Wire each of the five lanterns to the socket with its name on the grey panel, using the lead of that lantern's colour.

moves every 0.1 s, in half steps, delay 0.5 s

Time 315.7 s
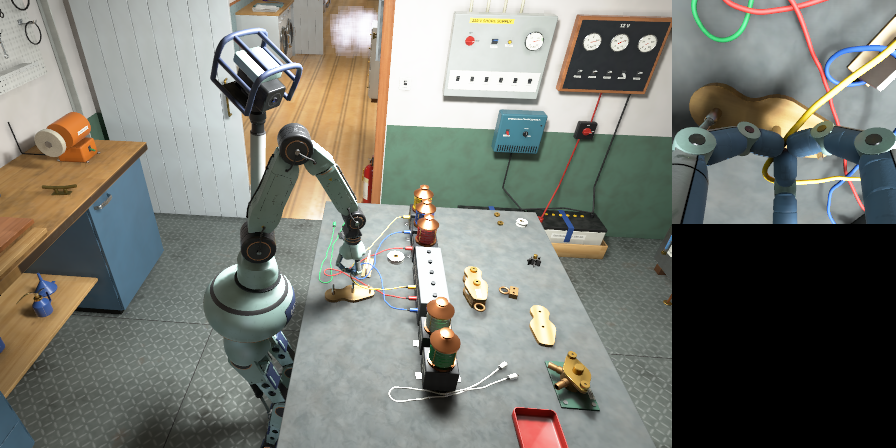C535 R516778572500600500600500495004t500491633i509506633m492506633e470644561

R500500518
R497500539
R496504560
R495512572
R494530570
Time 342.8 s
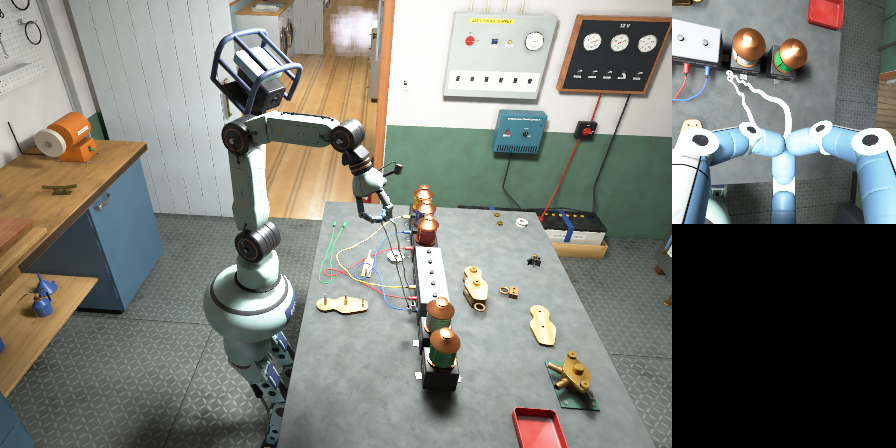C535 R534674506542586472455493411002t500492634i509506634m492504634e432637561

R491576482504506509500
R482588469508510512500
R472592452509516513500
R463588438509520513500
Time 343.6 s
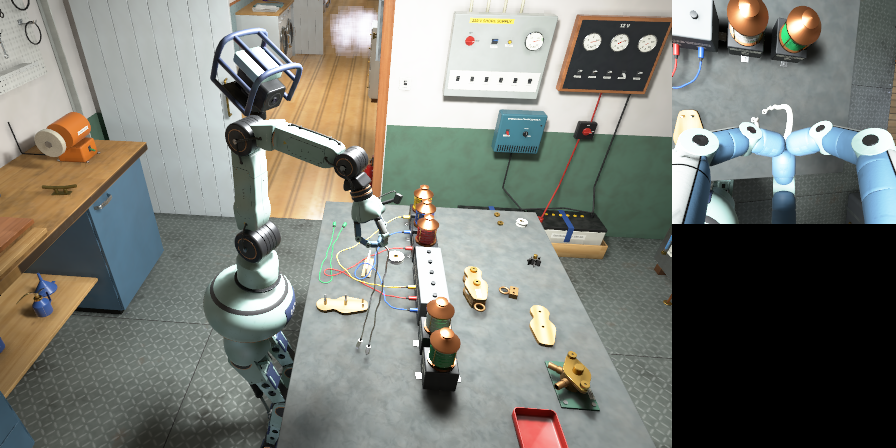C535 R531696501532591475450494413002t500492634i509506634m492504634e435637560

R457584432498520501500
R457584432498520501500
R456584430498520501500
R456586430498520501500
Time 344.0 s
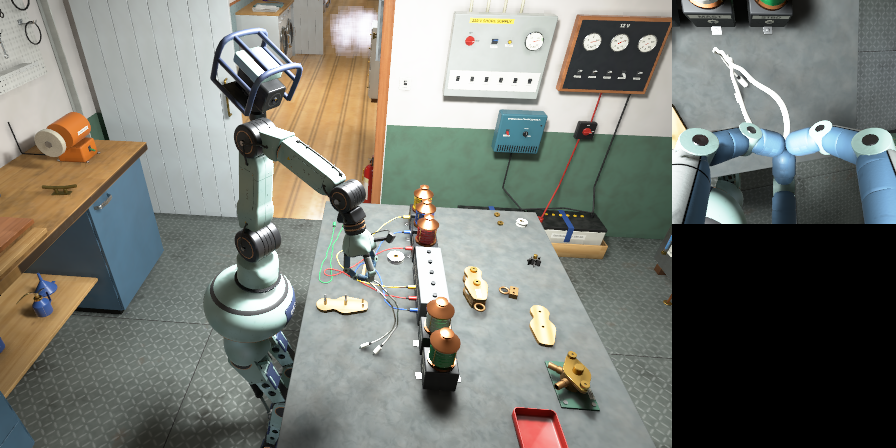C535 R522715486523594475437494422002t500492634i509506634m492504634e442637556

R457584432498520501500
R459584431497518499500
R456586430497518499500
R457584432497518499500
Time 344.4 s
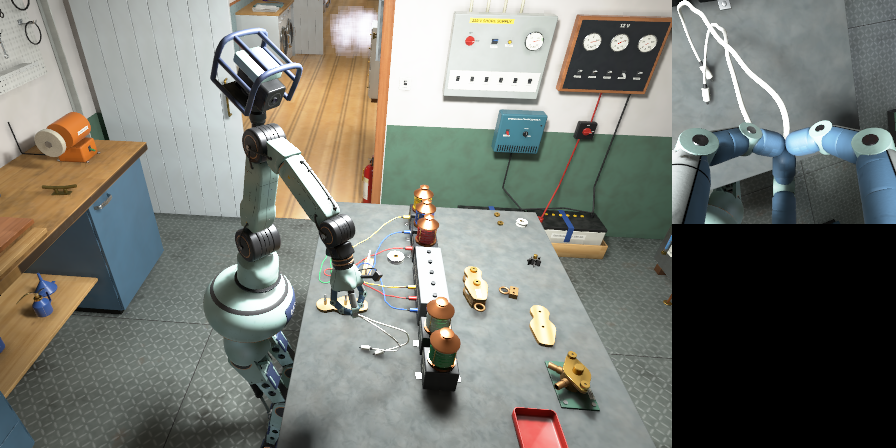C535 R512734471518594471426494433002t500492634i509505634m492505634e449638549

R457584432489516496500
R459580435482514491500
R465568448479512488500
R472552462479508490500
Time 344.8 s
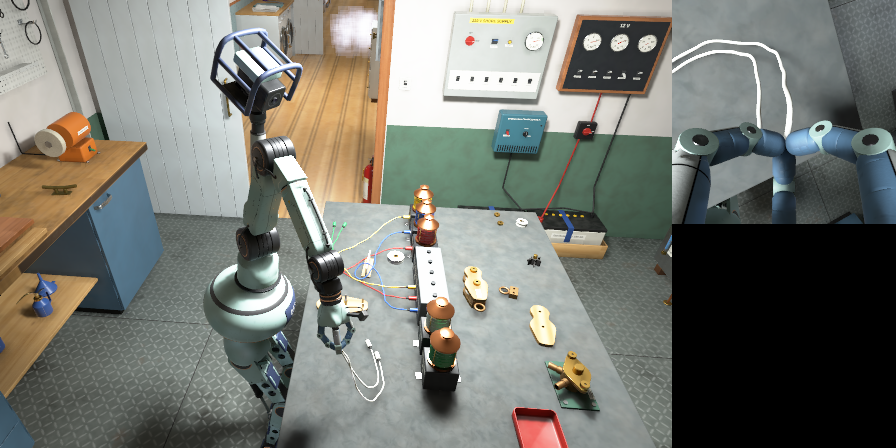C535 R503753456514594469417494444002t500492634i509506634m492504634e457642536

R485528478487504495500
R496510491
R498502496497500499500
R495506494496502500500
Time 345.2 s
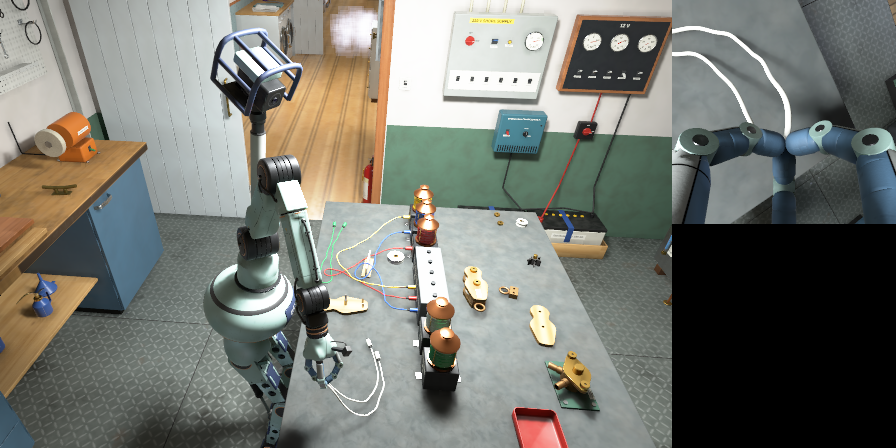C535 R494770442514591460411494455002t500492634i509506634m492505634e462648520

R485526478489504496500
R476546465483506493500
R473554460482508491500
R473552460483508493500
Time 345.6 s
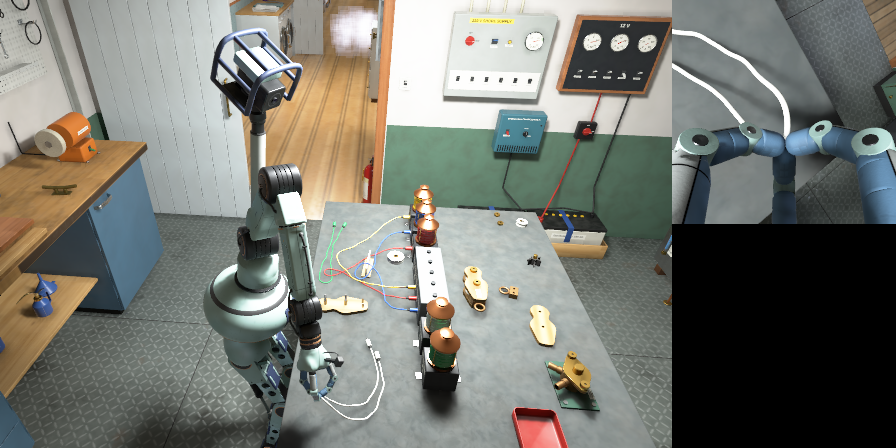C535 R492775438516587453410494457002t500492634i509505634m492505634e463651514

R476544465488506495500
R480538472494504496500
R485530478497504499500
R490520485
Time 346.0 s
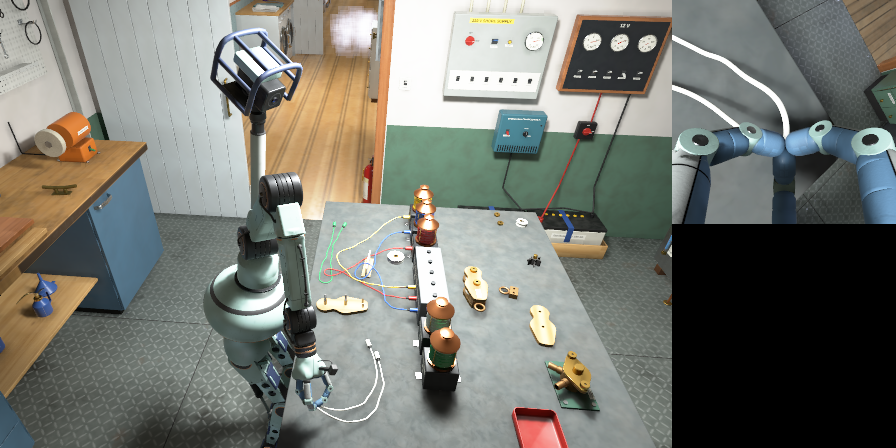C535 R488782432518582445408494461002t500492634i509505634m492505634e464655509

R496510491498502501500
hold
hold
hold
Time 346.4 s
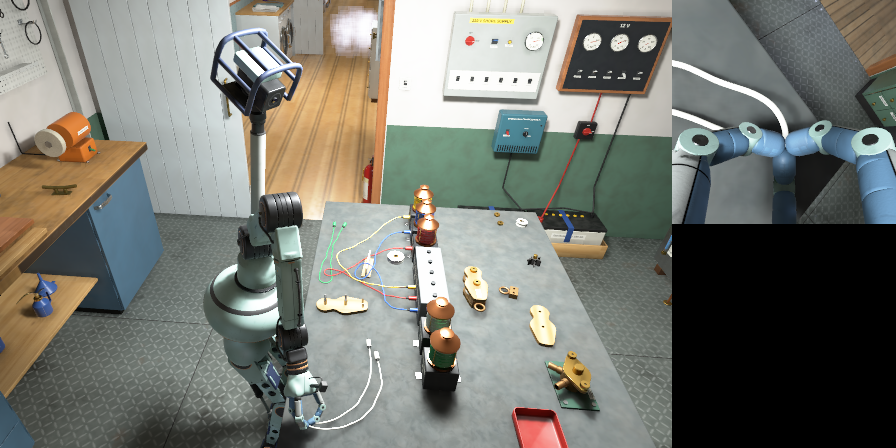C535 R483791425519577439406495465002t500492634i509505634m492505634e465663497

Rt500506495i492495494m508495493
Rt500499497i498499496m501499496
Rt500492499i505503499m494503498
Rt500490499i507504499m492505499
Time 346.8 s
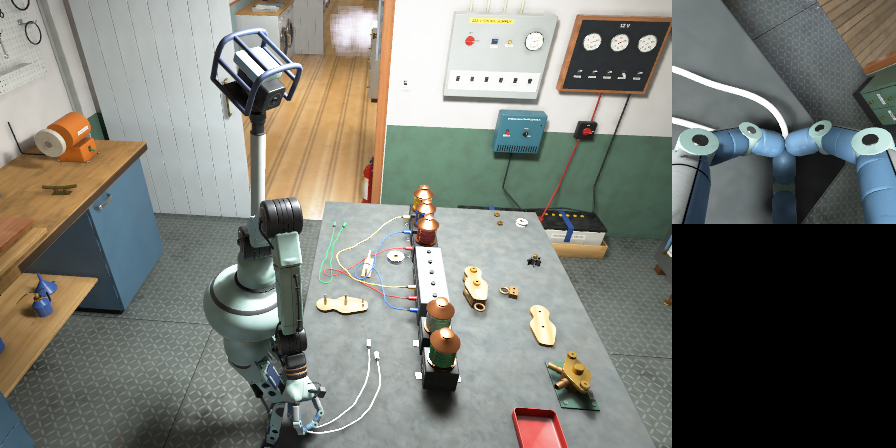C535 R483793423517577438406494467002t500492634i509505634m492505634e465666495

Ri508504501m492505501
Ri505503501
Ri502501500m498501500
hold
hold
